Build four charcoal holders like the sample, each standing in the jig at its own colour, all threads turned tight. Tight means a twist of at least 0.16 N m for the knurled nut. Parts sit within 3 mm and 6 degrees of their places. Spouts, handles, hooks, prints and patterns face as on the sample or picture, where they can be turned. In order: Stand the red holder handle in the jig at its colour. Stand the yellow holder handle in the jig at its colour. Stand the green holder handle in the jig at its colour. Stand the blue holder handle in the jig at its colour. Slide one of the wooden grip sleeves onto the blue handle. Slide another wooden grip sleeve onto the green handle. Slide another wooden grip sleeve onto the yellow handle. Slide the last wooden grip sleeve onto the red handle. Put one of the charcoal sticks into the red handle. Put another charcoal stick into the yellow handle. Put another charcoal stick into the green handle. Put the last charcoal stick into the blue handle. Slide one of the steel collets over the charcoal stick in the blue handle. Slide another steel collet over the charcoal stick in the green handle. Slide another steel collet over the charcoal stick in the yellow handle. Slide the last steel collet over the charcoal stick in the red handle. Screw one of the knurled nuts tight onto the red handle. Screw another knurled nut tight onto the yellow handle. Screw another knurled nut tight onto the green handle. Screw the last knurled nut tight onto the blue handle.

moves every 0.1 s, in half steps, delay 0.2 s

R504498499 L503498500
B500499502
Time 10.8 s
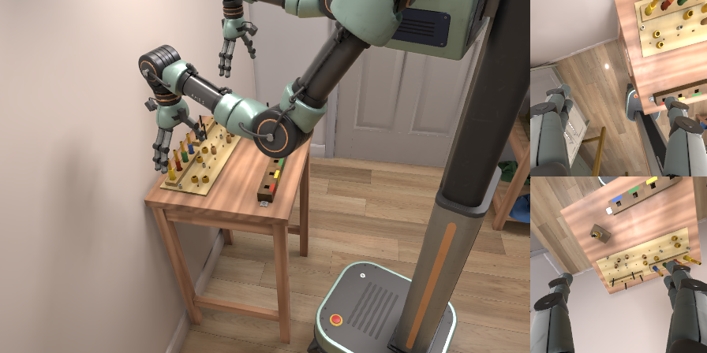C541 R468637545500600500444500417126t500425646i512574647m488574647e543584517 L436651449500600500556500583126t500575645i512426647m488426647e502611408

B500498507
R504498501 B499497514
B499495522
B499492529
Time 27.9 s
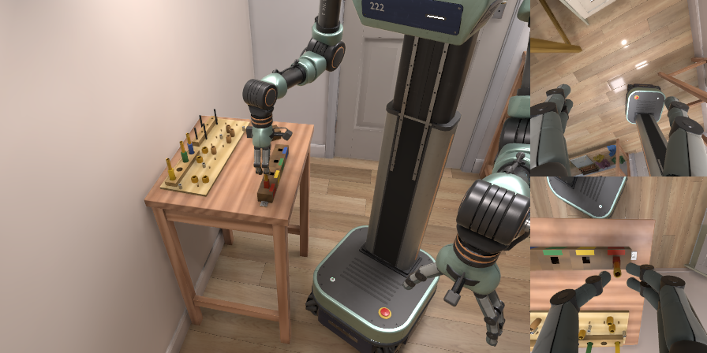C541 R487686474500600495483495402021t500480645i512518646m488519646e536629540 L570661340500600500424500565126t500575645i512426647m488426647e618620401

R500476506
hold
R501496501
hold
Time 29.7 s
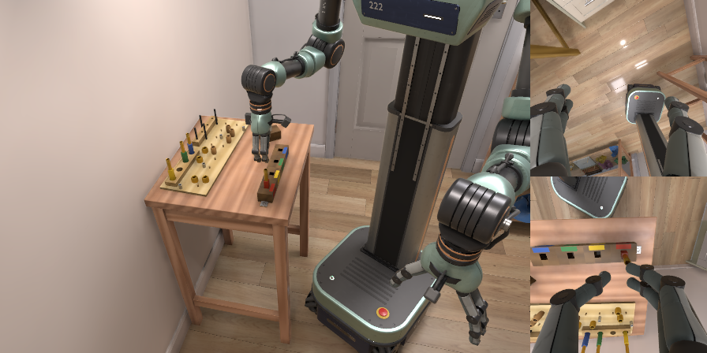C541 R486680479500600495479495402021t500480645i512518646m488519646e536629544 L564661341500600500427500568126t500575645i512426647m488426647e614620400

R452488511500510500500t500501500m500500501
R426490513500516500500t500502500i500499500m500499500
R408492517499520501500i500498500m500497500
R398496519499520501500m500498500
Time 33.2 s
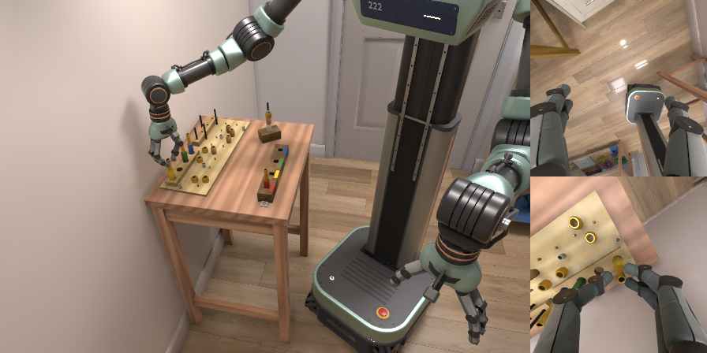C541 R409692492495600495431493428016t500483645i512515646m488516647e483611526 L563661341500600500427500568126t500575645i512426647m488426647e614620400

R501500501
hold
hold
Rt500504500i500496500m500495500
hold
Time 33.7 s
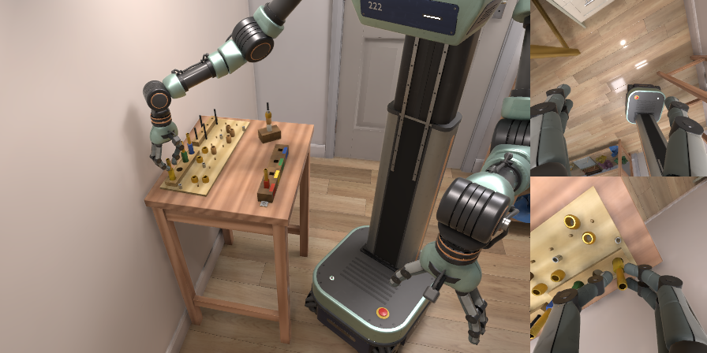C541 R409694492495600495431493428016t500483645i512515646m488516647e483611524 L563661341500600500427500568126t500575645i512426647m488426647e614620400

Rt500504500i500495500m500495500
Rt500504500i500495500m500495500
Rt500504500i500495500m500495500
Rt500504500i500495500m500495500
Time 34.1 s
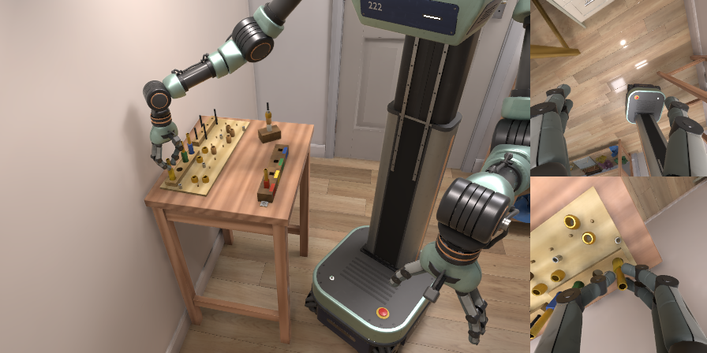C541 R409694492495600495431493428007t500487645i512511646m488511647e483611524 L563661341500600500427500568126t500575645i512426647m488426647e614620400

Rt500499500i500495500m500499500
Rt500502499i500499499m500498499
hold
Rt500504499i500500499m500497499
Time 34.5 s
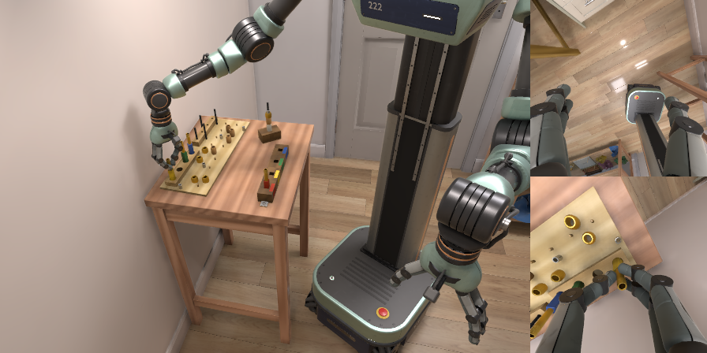C541 R409694492495600495431493428002t500488646i512507647m488508647e483611524 L563661341500600500427500568126t500575645i512426647m488426647e614620400

Ri500498499
hold
hold
R503492500 L501494501
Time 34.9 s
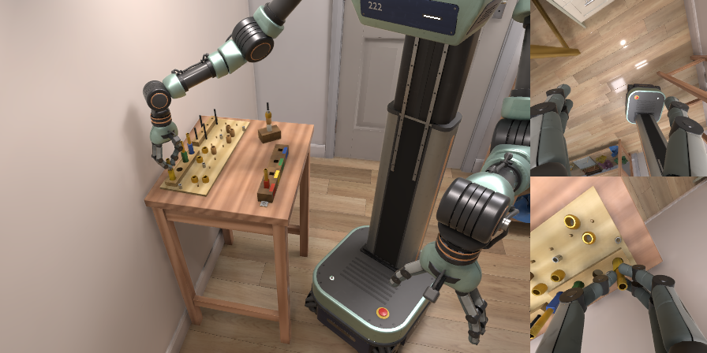C541 R409694492495600495431493428001t500490646i512508646m488508647e483611524 L563661341500600500427500568126t500575645i512426647m488426647e614620400

R503480500e499480496 L501480501e496480499
R501464501e497462494 L503464500e497462500
R501452501e499454496 L503454500e499454499
R504454501e500458497 L504456501e497458500
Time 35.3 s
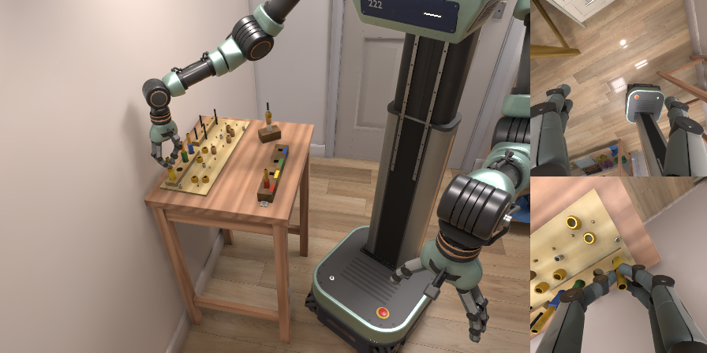C541 R409692492495600495431493428001t500490646i512508646m488508647e483610525 L563658341500600500427500568126t500575645i512426647m488426647e614619400

R504464501500502500500e499460493 L504464501e497462500
R503480500e497476491 L501482501e497476500
L501494501
hold
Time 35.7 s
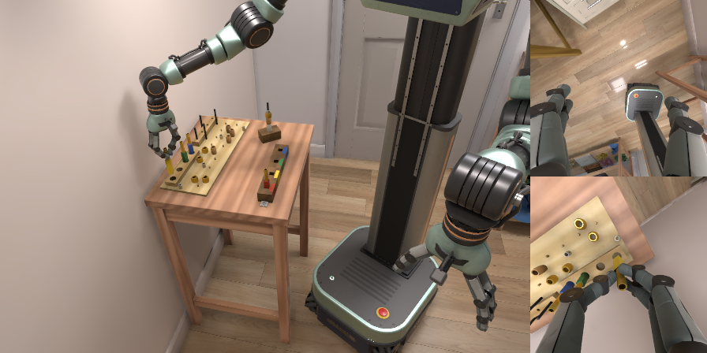C541 R410683492495600495430493429001t500490646i512508646m488508647e483600524 L564650341500600500427500568126t500575645i512426647m488426647e615610400

R501496501
hold
hold
R510490502
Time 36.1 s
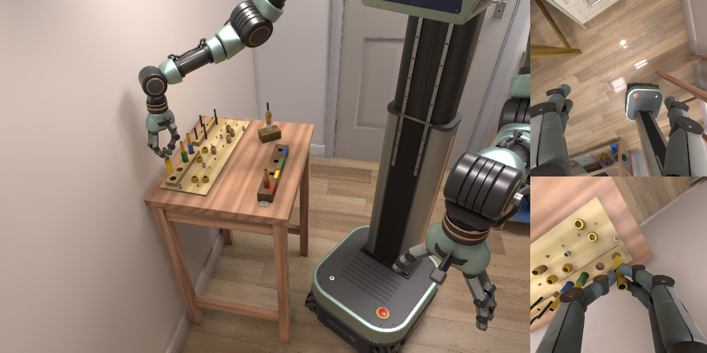C541 R409683492495600495430493429001t500490646i512508646m488508647e483599524 L563650341500600500427500568126t500575645i512426647m488426647e614609400

R523484500
R545480500500502500500
R574478501500506500500
R596478501500506500500
